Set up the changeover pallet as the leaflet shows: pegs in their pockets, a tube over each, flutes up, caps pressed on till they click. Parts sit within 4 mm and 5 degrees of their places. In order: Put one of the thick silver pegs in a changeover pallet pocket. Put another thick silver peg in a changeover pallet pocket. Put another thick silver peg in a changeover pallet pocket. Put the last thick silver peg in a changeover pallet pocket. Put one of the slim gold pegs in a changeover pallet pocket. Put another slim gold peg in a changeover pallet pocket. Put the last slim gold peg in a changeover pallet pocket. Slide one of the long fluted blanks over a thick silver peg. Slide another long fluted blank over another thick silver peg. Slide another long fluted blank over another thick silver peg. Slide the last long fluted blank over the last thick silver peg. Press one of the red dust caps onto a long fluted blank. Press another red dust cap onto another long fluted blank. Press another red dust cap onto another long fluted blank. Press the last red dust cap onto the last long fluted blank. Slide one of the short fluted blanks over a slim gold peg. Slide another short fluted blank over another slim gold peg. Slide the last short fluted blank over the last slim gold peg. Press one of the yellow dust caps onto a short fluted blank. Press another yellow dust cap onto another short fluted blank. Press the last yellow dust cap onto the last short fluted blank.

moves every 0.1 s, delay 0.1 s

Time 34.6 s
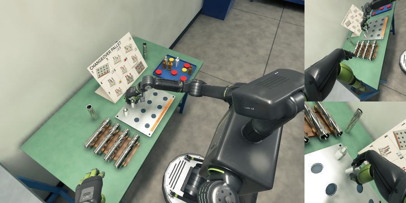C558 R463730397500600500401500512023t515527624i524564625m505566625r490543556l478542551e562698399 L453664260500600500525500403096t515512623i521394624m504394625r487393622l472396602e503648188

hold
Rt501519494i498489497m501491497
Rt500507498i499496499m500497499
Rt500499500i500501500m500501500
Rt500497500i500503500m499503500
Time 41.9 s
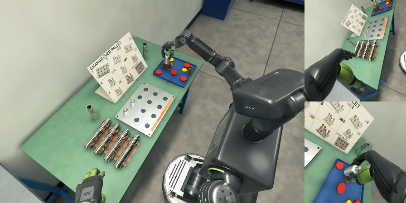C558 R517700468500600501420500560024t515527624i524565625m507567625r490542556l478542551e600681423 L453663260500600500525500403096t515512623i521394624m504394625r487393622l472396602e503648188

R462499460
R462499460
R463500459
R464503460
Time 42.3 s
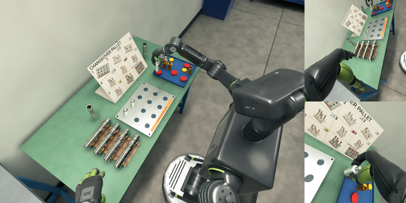C558 R500701450500600500420500560024t515527624i524565625m507567625r490543556l478542551e587685420 L453664260500600500525500403096t515512623i521394624m504394625r487393622l472396602e503648188

R465511462
R468521465
R476533473
R484542481
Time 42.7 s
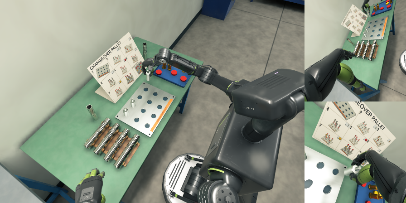C558 R486710435500600500420500560024t515527624i524565625m507567625r490543556l478542551e577690414 L453664260500600500525500403096t515512623i521394624m504394625r487393622l472396602e503648188

R492540490
R497530496
R501515499
hold
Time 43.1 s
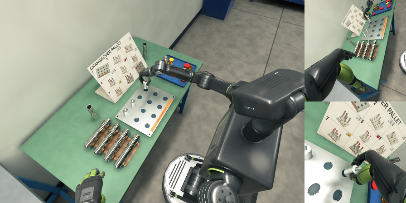C558 R483724432500600500420500560024t515527624i524565625m507567625r490543556l478542551e577696410 L453664260500600500525500403096t515512623i521394624m504394625r487393622l472396602e503648188

Rt504525491
hold
hold
R501499501
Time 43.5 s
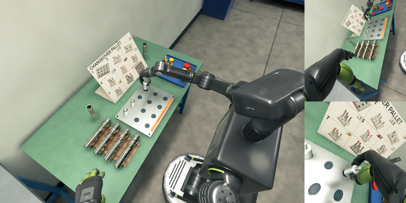C558 R483724432500600500420500560024t516527624i524565626m507567625r490543556l478542551e577696410 L453664260500600500526500403096t515512623i521394624m504394625r487393622l472396602e503648188

R501500501
R501502500
R501504499
R501504499
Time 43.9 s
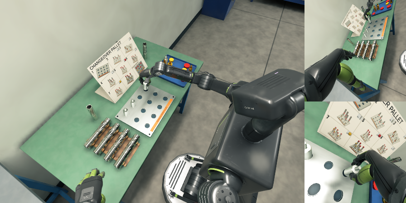C558 R483725432500600500420500560024t517527624i524565626m507567625r490543556l478542551e577696410 L453664260500600500526500403096t515512623i521394624m504394625r487393622l472396602e503648188

R501503500
R501504500
R501504500
R501504500
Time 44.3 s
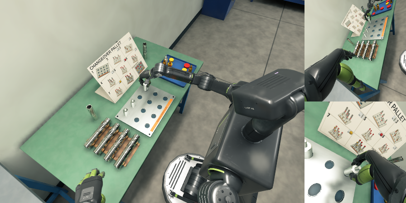C558 R483728432500600500420500560024t517527624i524565626m507567625r490543556l478542551e577697409 L453664260500600500525500403096t515512623i521394624m504394625r487393622l472396602e503648188

R502504500
R502504500
R501502501
R501501500
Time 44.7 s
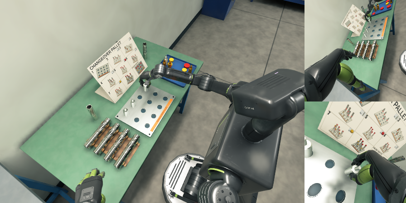C558 R483730432500600500420500560024t517527624i524565626m507567625r490543556l478542551e578698409 L453664260500600500525500403096t515512623i521394624m504394625r487393622l472396602e503648188

hold
hold
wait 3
R502498501t502525492i497486495
hold
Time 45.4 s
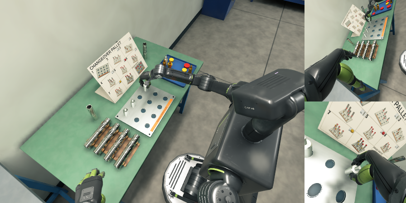C558 R483730432500600500420500560024t517527624i524565626m507567625r490543556l478542551e578698409 L453664260500600500525500403096t515512623i521394624m504394625r487393622l472396602e503648188

hold
hold
Rt501513497i499493498m500494498
Rt500501500i501500500m500501500
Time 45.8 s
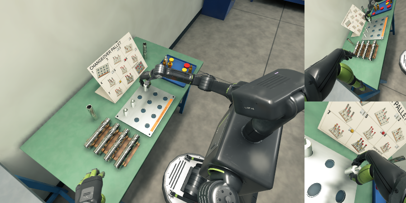C558 R483730432500600500420500560024t516526624i523565625m507566625r490543556l478542551e578698409 L453664260500600500525500403096t515512623i521394624m504394625r487393622l472396602e503648188

Rt500498500i500502500m500503500
Rt500497500i500505500m500504500
Rt500491500i500511500m500510500r500499502l500499501
Rt499491500i500511500r500497503l501497503
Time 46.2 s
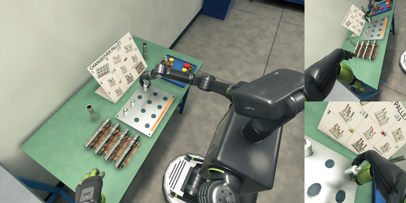C558 R483730432500600500420500560031t516523625i524569625m507570625r490543556l478542551e578698409 L453664260500600500525500403096t515512623i521394624m504394625r487393622l472396602e503648188

Rt499498500i500503500m500502500r500498506l500498505
R503491503t499497500i500502500m500502500r500499504
R505479508500502500500l500500502
R512475520500505500500t500498500r500500502l501500502
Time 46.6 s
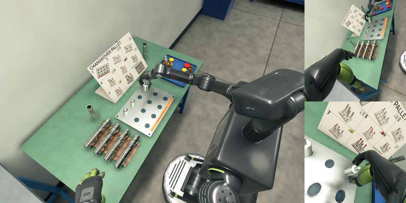C558 R484727433500600500421500561044t515517625i524576626m507576625r490541561l478539556e578696410 L453664260500600500526500403096t515512623i521394624m504394625r487393622l472396602e503648188

R521482535500507500500e511487513
R527489545500509500500r500500502e515487514
R528492548500510500500r500500502l500500502
R528493548500511500500r500500502
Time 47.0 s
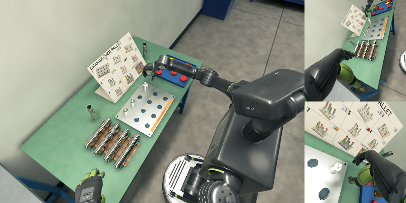C558 R493720449500600500428500570047t515516625i524577626m507578625r490541563l479539557e583691415 L453664260500600500525500403096t515512623i521394624m504394625r487393622l472396602e503648188

R527493547500511500500r500500502l500500502
R527493547501510500500
R528493547501510500500
R528493548500511500500
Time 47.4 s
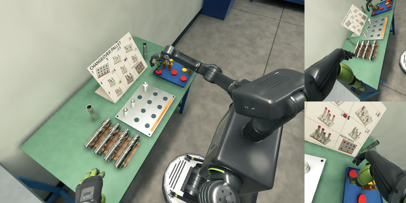C558 R504718470500600500440500580047t515516625i524577626m507578625r490541565l479539559e587687419 L453664260500600500526500403096t515512623i521394624m504394625r487393622l472396602e503648188

R528493548500511500500
R527494547501510500500
R527494546501510500500
R523498539501509500500
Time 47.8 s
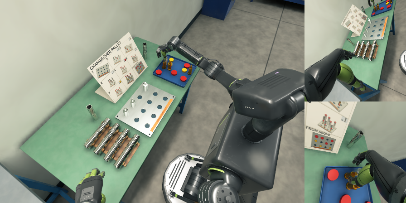C558 R516715491500600499453501588047t515516625i524577626m507578625r490541566l479539559e585680421 L453663260500600500526500403096t515512623i521394624m504394625r487393622l472396602e503648188

R517506527501506500500
R510508514501503500500
R504504505
hold
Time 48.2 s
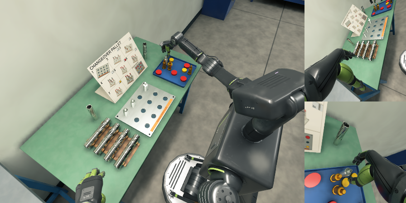C558 R522718501500600499460501592047t515516625i524577626m507578625r490541566l479539559e583677422 L453663260500600500525500403096t515512623i521394624m504394625r487393622l472396602e503648188

hold
hold
hold
hold
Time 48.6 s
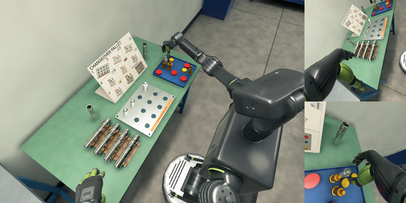C558 R522718501500600500460500592047t515516625i524577626m507578625r490541566l479539559e582677422 L453663260500600500526500403096t515512623i521394624m504394625r487393622l472396602e503648188

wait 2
R500512498500501500500t500506500i500494500m500495500
R500525498
R500530498i500494500m500495500
R501526499t500505500i500494500m500495500
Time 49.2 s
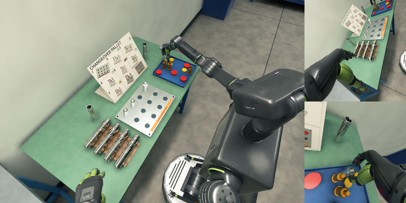C558 R521727500500600500461500592036t515521625i524572626m507573625r490541566l479539559e581680420 L453663260500600500526500403096t515512623i521394624m504394625r487393622l472396602e503648188

R502515499t500505500i500494500m500495500
R501504499t500505500i500494500m500495500
Rt500505500i500494500m500495500
Rt500501500i499499500m500495500
Rt500507498i499496499m500498499
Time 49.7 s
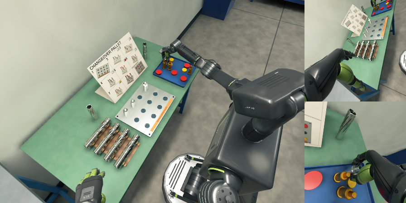C558 R521731500500600500461500592027t515525625i524566626m507567626r490541566l479539559e581682420 L453663260500600500525500403096t515512623i521394624m504394625r487393622l472396602e503648188

Rt501517495i498492497m499495497r500500498l500500498
Rt502526492i498487496m499491496r500500497l501500497
Rt503526491i498487495m499489495
Ri498486496m500488496r500500497l501501497
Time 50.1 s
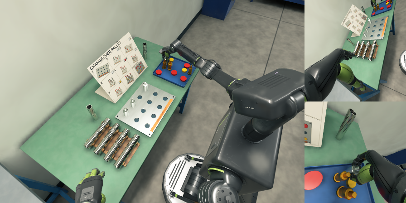C558 R521731500500600500461500592024t515527624i524565626m506567625r490541563l479539557e581682420 L453663260500600500526500403096t515512623i521394624m504394625r487393622l472396602e503648188

Rr500500497
Rl500500498
R501496500i498485495r500500497l500500498
R501484500
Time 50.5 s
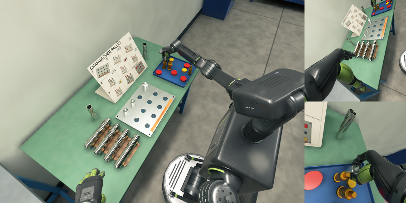C558 R521731500500600500461500592024t515528624i524566626m506567625r490541560l479540555e581681420 L453663260500600500525500403096t515512623i521394624m504394625r487393622l472396602e503648188

R501469500r500501497l500501498
R501455499
R501447498e504481508
R499443495500499500500t502525491r499501499l500501499
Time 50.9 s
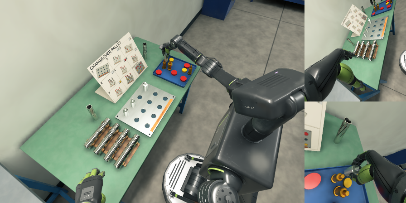C558 R522717501500600500461500592024t515527624i524565626m506567625r491541557l479541552e583676422 L453663260500600500525500403096t515512623i521394624m504394625r487393622l472396602e503648188

R497445489500497500500
R493453476500495500500
R489464465500493500500r500501499l500501499
R486480455499491500500
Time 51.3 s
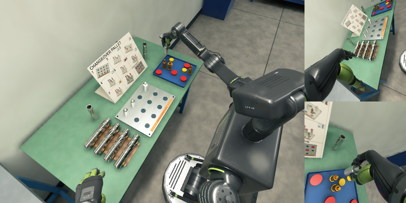C558 R519695493500600501456499590024t515527624i524565626m506567625r490542557l478541552e586673424 L453663260500600500525500403096t515512623i521394624m504394625r487393622l472396602e503648188

R484494449499489500500
R484504447499489500500
R484508448499489500500
R484510447499489500500e504513496
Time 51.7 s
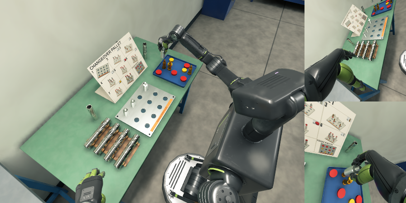C558 R512693472500600501443499582024t515527624i524565626m506567625r490543556l478542551e589679422 L453663260500600500525500403096t515512623i521394624m504394625r487393622l472396602e503648188

R484510447499489500500
R484509448499489500500
R483509447499488500500
R484509447499488500500
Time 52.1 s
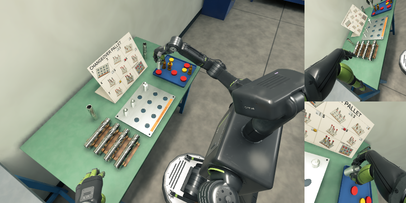C558 R505697449500600501430499572024t515527624i524565626m506567625r490543556l478542551e589685420 L453663260500600500526500403096t515512623i521394624m504394625r487393622l472396602e503648188

R484508449499489500500
R484508449499489500500
R485509449499489500500
R485513450499490500500
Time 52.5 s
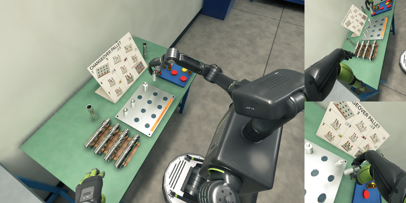C558 R497702427500600501419500559024t515527624i524565626m506567625r490543556l478542551e584690416 L453664260500600500526500403096t515512623i521394624m504394625r487393622l472396602e503648188

R486520453500491500500
R489531462500492500500
R493539473499494501500
R497538485499496501500
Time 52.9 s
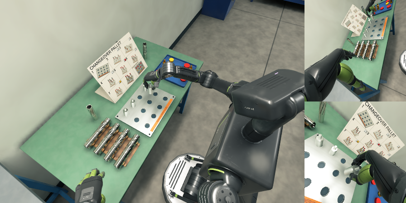C558 R491713408500600501412500548024t515527624i524565626m506567625r490543556l478542551e582698410 L453664260500600500525500403096t515512623i521394624m504394625r487393622l472396602e503648188

R500529494
R501515498
R501504500500500500500
hold
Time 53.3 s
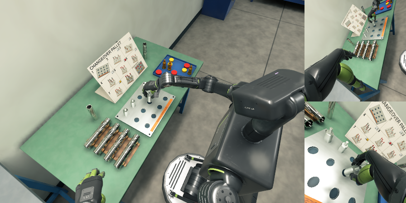C558 R491724405500600500411500546024t515527624i524565626m506567625r490543556l478542551e584701408 L453664260500600500525500403096t515512623i521394624m504394625r487393622l472396602e503648188

R501498500
hold
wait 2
R502498501
hold
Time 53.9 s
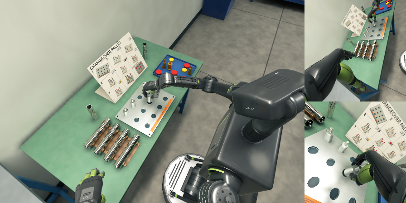C558 R491724405500600500411500545024t515527624i524565626m506567625r490543556l478542551e584701408 L453664260500600500526500403096t515512623i521394624m504394625r487393622l472396602e503648188

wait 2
R501500500
R501503500
R500504500
R500504500e501499501
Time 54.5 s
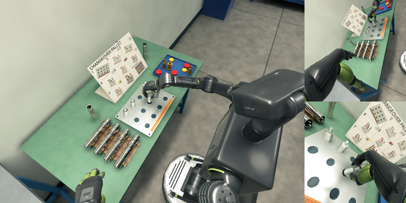C558 R491725405500600500411500545024t515527624i524565626m506567625r490543556l478542551e584702408 L453664260500600500525500403096t515512623i521394624m504394625r487393622l472396602e503648188

R501504500
R501504500
R501505500
R501504500
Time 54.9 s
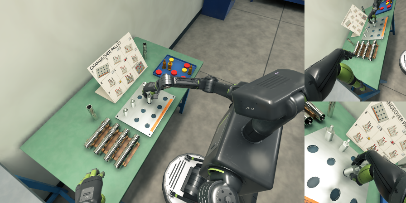C558 R490727405500600500411500545024t515527624i524565626m506567625r490543556l478542551e585702408 L453664260500600500525500403096t515512623i521394624m504394625r487393622l472396602e503648188

R501504500t503525492m499488494
R501504500
R502503500
hold
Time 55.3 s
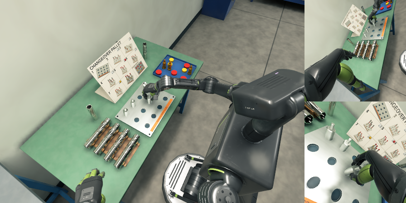C558 R490730405500600500411500545024t515527624i524565625m506566624r490543556l478542551e585703407 L453664260500600500525500403096t515512623i521394624m504394625r487393622l472396602e503648188

hold
R501499501
hold
Rt501513497i499493498m500494498
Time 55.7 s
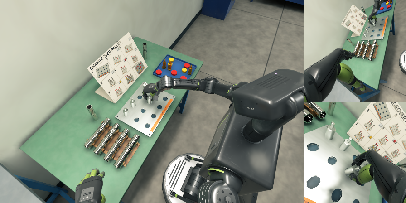C558 R490730405500600500411500545024t515527624i524565625m506566624r490543556l478542551e585703407 L453664260500600500526500403096t515512623i521394624m504394625r487393622l472396602e503648188

R501498500t499500500i500499500m500499500
Rt500498500i500502500m500502500
Rt500497500i500505500m500504500
Rt500491499i500512499m500511500r500499502l500499501
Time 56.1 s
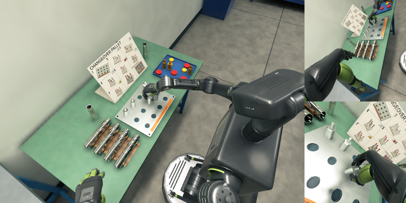C558 R490730405500600500411500545029t515524625i524567626m506568624r490543556l478542551e585703407 L453664260500600500526500403096t515512623i521394624m504394625r487393622l472396602e503648188

Rt500491500i500511500r500497503l501498505
Rt500494500i500507500m501506501r500498506l500499503
R502496501t500501500i500499500m501498500r500499504l501498505
R502484503500501500500t500503500l500500503
